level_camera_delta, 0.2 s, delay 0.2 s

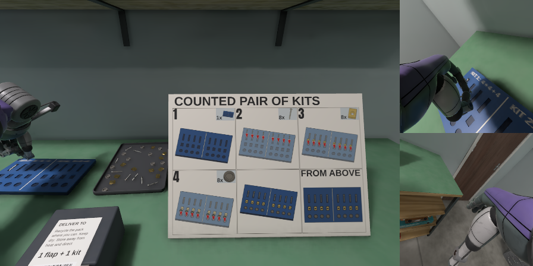R 425 132 -230, 12 98 12, 69 -17 70, 96, tips 15 -12 123, 21 106 124, 4 106 125, -13 107 122. L -521 322 468, -3 100 2, 95 3 -32, 0, tips 18 -38 106, 20 -51 108, 7 -45 64, -10 -42 57. Base. Head 45 27. Camera 372, 0 45 89, 100 0 0

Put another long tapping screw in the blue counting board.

R500500500t500500500i500500500m500500500r500500500 L468519506500464501501t501497498i500504497m500500500r500501501
